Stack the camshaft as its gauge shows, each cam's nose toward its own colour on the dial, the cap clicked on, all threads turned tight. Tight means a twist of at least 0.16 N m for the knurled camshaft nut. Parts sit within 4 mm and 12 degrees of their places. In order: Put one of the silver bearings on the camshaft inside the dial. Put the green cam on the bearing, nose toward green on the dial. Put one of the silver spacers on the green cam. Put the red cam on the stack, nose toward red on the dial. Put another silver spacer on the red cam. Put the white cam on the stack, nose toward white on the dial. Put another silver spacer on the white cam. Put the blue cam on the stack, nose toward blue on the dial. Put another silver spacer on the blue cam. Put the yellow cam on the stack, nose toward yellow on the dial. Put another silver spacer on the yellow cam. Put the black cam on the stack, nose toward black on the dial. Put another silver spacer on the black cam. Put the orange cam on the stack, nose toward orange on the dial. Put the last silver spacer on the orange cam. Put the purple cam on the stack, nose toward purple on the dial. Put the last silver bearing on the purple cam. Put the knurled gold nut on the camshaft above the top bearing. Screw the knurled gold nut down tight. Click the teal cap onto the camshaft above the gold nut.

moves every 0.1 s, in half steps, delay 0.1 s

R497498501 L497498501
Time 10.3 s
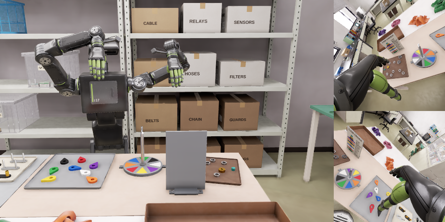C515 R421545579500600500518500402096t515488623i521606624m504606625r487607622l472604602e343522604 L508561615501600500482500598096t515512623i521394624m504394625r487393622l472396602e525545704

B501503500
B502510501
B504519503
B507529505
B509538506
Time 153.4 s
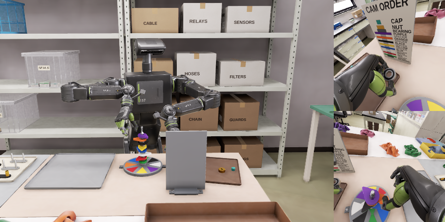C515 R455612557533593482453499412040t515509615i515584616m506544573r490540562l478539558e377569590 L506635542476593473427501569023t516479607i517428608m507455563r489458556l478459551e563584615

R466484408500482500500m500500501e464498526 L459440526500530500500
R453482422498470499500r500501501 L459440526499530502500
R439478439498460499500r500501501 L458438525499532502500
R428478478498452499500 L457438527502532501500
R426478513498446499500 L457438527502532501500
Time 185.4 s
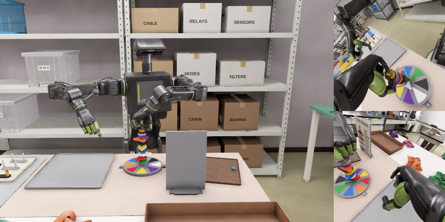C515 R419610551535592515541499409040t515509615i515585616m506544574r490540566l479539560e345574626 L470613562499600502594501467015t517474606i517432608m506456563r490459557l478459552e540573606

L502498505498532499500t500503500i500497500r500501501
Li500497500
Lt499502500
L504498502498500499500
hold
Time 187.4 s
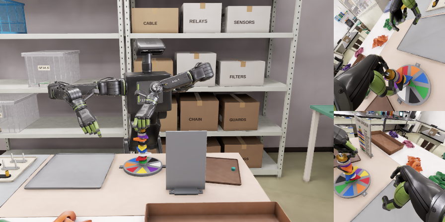C515 R419610551535592515541499409040t515509615i515585616m506544574r490540566l479539560e345574626 L470612563500600499544501590020t517478607i517429608m506456574r490460566l478461560e551547614

L499496502499404502500t500495500i500505500
L499496502500424500500
L501498503501458498500
L503498504500500500500t500499499i500502499l500500499e495494502
L504498502500542500500t501496497i501505497m500500497r500499498l501500498e533502506
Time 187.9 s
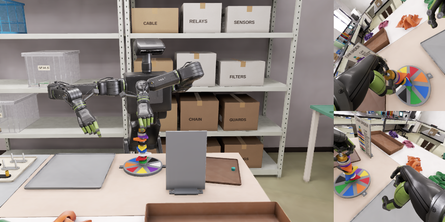C515 R419610551535592515541499409040t515509615i515585616m506544574r490540566l479539560e345573626 L469612563500600499487501599016t516475607i517432608m506456574r490460566l478461560e538545612

L504498502500580500500t501496498r500500497l501500497
L504498502500598500500t500495498m500500497
L502498501500594500500t500495499i501506498m500500497r500500497l501500497e559534508
L501498503499584502500t499494498i501507497m500500497r500500497
L501496503499580502500t499493498i501508497m500500497l501499498
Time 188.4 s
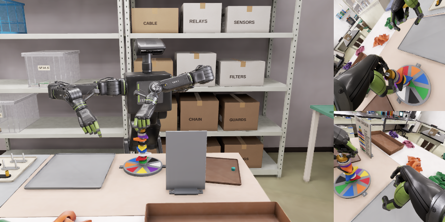C515 R419610551535592515541499409040t515509615i515585616m506544574r490540566l479539560e345573626 L470612562500600499554500584015t518475606i517432607m506456570r490460562l479461556e551550613

L499496502499580502500m500500497r500499497l500500498
L500498500501578503500t500491497i502510496m500500497l500500498
L500498500502580501500m500500497r500499497l500500498
L500498500500584500500m500500497l500499498
L499498502499592502500
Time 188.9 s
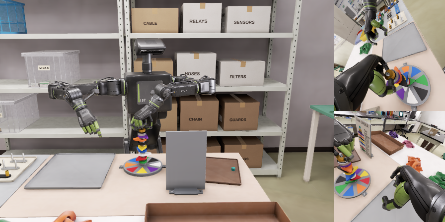C515 R419610551535592515541499409040t515509615i515585616m506544574r490540566l479539560e345573626 L470613562500600500597500526015t518474606i518432607m506456565r490459558l479460553e555565611

L501498503499600502500m500499498r500499498l500499499
L501498503500602500500t500493498i501507498m500499499r500499499e397508476
L501498503500582500500t500498499i500502499m500500501r500500501
L501498503500550500500t500502500i500499500r500501501l500501501
L501498503500506500500t499504500i500497500
